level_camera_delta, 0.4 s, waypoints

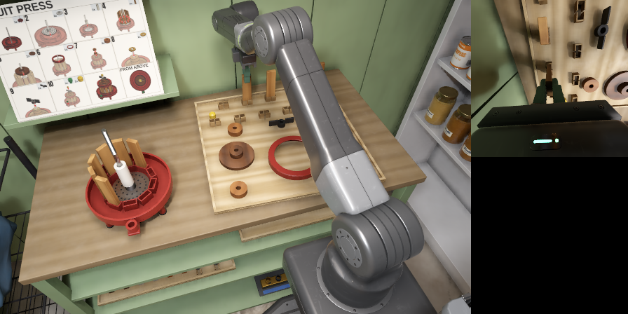R 4 707 990, 0 100 0, 19 0 -98, 11. Base. Camera 833, -4 75 66, 100 5 0

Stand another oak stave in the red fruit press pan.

R493462491500500500489 B500500500
